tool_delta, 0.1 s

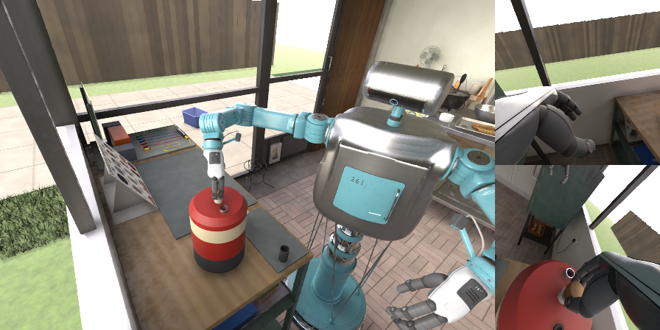R -72 512 623, 0 100 0, 10 0 -100, 25, tips 15 28 124, 22 67 125, 4 67 125. L 324 474 257, -42 84 36, 66 0 75, 50, tips 15 -14 124, 21 -79 125, 4 -79 126. Base. Camera 832, 3 55 84, 100 -5 0

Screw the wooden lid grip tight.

R499500502500500552485t504528489i499480493m500490496 L500499500500500500499t500500500i500500500m500500500 B500500500
